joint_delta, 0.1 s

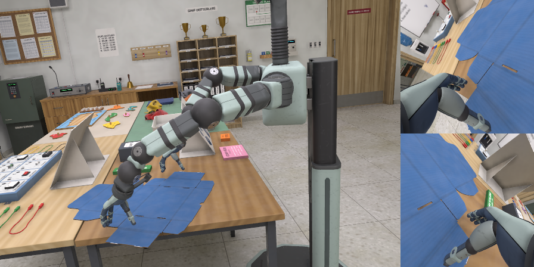R joints 101 -16 47 71 51 7 4, 539 64 825, -11 1 -99, 99 -6 -11, 81, tips 13 -10 103, 18 89 104, 3 90 105, -11 90 102. L joints 92 51 46 49 22 -24 -79, 586 492 818, -11 3 -99, -98 18 11, 81, tips 13 10 103, 17 -89 104, 4 -90 105, -11 -90 102. Torso joints 738. Base. Camera 79 1333 1355, 23 -93 -27, -97 -21 -10

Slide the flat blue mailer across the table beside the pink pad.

R491498505492506507493500t500500500 L494498501493495499500500t501500500m500500500r500501500 T501 B500500500
